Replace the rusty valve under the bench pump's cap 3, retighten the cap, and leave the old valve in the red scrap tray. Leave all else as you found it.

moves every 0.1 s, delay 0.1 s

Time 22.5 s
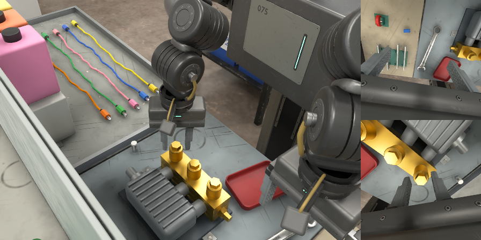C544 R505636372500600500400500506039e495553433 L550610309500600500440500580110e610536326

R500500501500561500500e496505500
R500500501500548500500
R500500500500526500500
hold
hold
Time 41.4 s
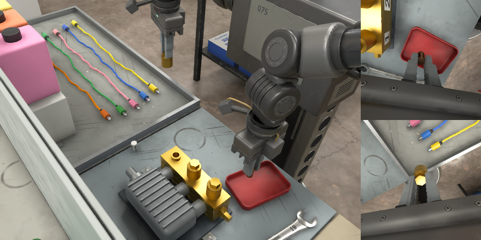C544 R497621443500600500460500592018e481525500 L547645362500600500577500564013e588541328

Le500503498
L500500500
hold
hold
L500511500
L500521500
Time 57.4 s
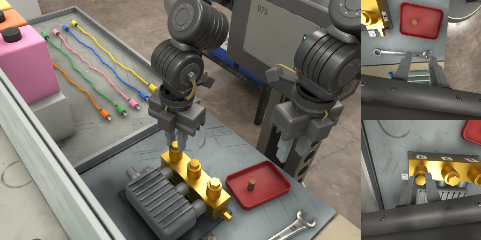C544 R505636372500600500577500437018e495553433 L561620354500600500592500539033e616535326

R500500500500561500500e500500501
R500500500500561501500e500500500
R500500500500560501500e500500500
R500500500500561500500e500499500
R500500500500561500500e501499500
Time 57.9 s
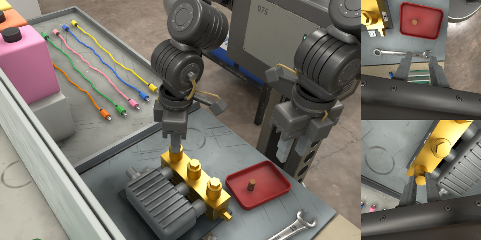C544 R505636372500600500484500401018e494554433 L561620354500600500592500539033e616535326

R500500501500561501500e501500500
R500500501500560500500e500500500
R500500501500561500500e500500500
R500500501500561500500e501500498
R500500500500561500500e501500499
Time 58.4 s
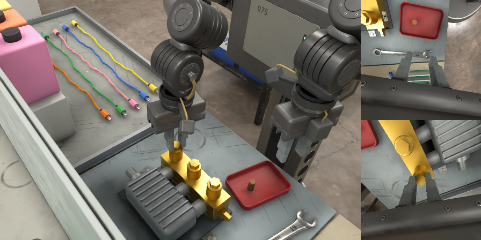C544 R505636372500600500406500465018e494553433 L561620353500600500592500539033e616535326

R500500500500561500500e500502499
R500500500500560500500
R500500501500557500500e496508497
R500500501500538500500
hold
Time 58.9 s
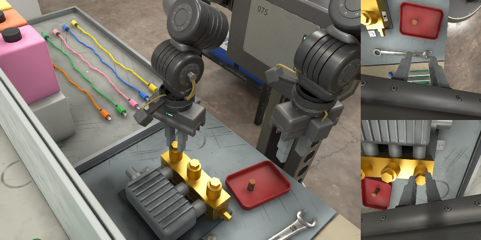C544 R505636372500600500422500562018e493556433 L561620354500600500592500539033e616535326

hold
hold
R500500501500500500521
hold
hold
R500500500
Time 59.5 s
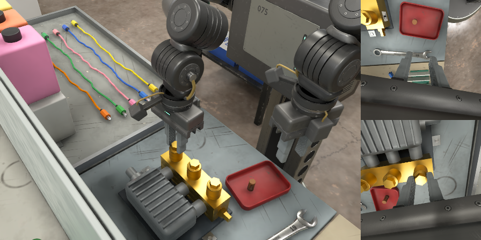C544 R505636373500600500431500573031e493556433 L561620354500600500592500539033e616535326

hold
hold
R500500500500488500500
R500500500500465500500e506490502
R500499500500447500500
R500499501500440500500
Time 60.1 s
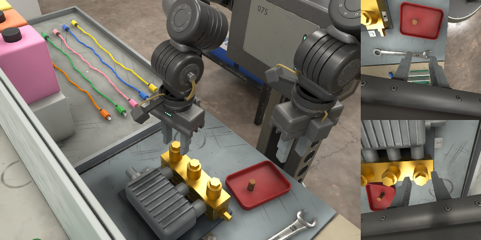C544 R505637372500600500418500558039e494555433 L560620354500600500592500539033e616535326

R500499501500440500500
R500500500500439500500e511485502
R500500500500440500500
R501500500500440500500
R501500500500440500500
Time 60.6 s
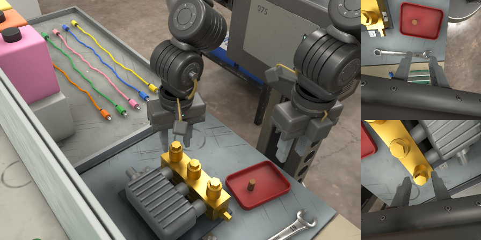C544 R505636372500600500409500459039e498548434 L560620354500600500592500539033e616535326

R500500500500439500500
R499499501500439500500
R499499501500439500500e503497501
R500499500500439500500e498501501
R501500500500439500500e496503500
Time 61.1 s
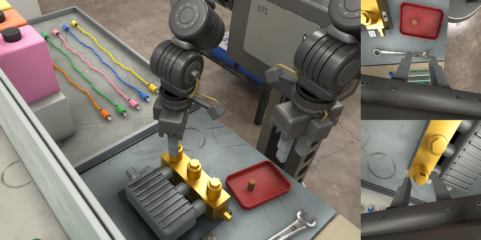C544 R505636373500600500490500400039e503543435 L561620354500600500592500539033e616535326

R500500500499440500500
R500500500500440500500e501499501
R500500500500439500500e500501500
R500500500500439500500e499502500
R500500500500440500500e500499501
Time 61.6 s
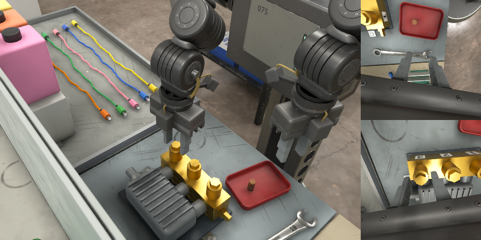C544 R505636372500600500582500442039e502544435 L561620354500600500592500539033e616535326

R500500500500439500500e501499500
R500500500500440500500e501499500
R500500500500440500500e500500500
R500500501500439500500e498501500
R500500501500440500500e498501500
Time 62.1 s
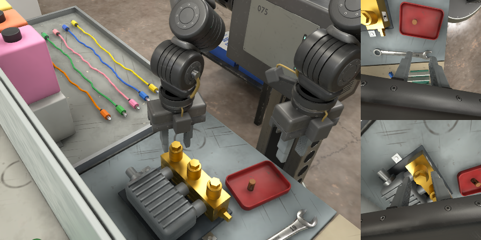C544 R505636372500600500591500541039e503544435 L561620354500600500592500539033e616535326

R500500500500439500500e500500500
R500499500500439500500e501500500
R500499500500439500500e500500500
R500500500500440500500
R500500500500440500500
